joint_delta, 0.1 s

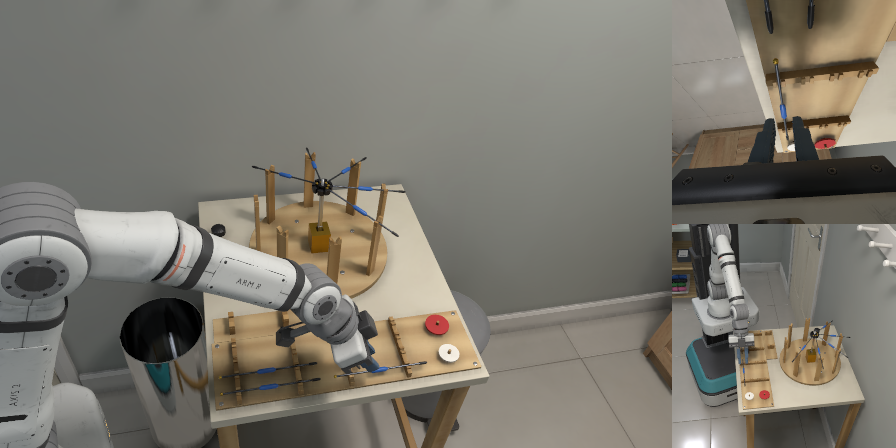R joints 5 14 117 -16 21 27, 599 -68 59, 47 -14 -87, 32 95 2, 20. Torso joints 285. Camera 235 -482 880, 40 61 -69, 87 -50 6

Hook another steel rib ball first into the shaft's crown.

R499508508481486514500
